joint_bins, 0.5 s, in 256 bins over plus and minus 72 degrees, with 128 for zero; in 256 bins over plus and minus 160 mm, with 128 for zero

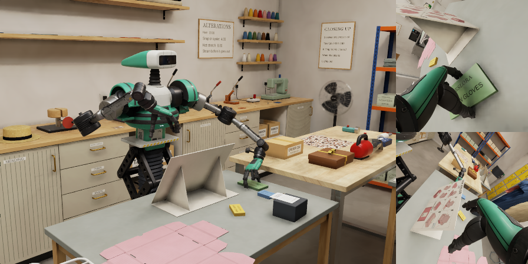R joints 51 67 -23 102 113 -94 -47, 416 -280 373, 1 8 -100, 17 98 8, 96, tips 15 -12 123, 21 106 124, 4 106 125, -13 107 122, -28 104 102. L joints 46 56 -64 71 112 -59 -103, 481 302 15, 20 -1 -98, 6 100 1, 93, tips 15 8 124, 23 -99 125, 6 -102 125, -10 -40 66, -22 -39 60. Torso joints 338. Base. Camera 1676 -1340 726, -69 70 -21, 71 70 1

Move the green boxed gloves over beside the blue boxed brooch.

128 128 128 128 128 128 128 255 128 128 128 128 128 128 128 128 128 128 128 128 128 128 128 128 127 128 127 128 128 128 179 128 118 129 128 134 128 128 135 128 128 128 128 128 128 127 128 128 128 128
